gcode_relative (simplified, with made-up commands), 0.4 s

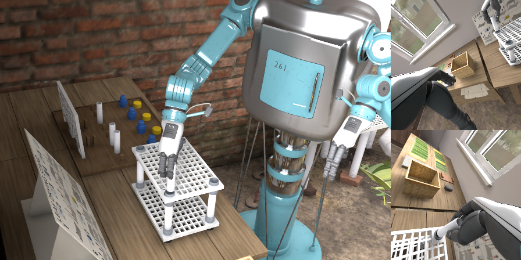R 641 -87 253, -2 0 -100, 94 34 -2, 13, tips 15 31 124, 21 62 125, 4 56 125. L 387 272 310, 0 0 -100, -100 0 0, 96, tips 15 12 123, 21 -106 124, 4 -106 125. Base. Camera 1481 524 1037, -71 -46 -53, -58 81 7

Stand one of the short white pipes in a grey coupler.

T1 G91 G1 X0.1 Y-1.9 Z-3.1 A0.4 B-0.8 C0.0 S0.4
T1 M100 (middle) -0.2 1.0 0.3
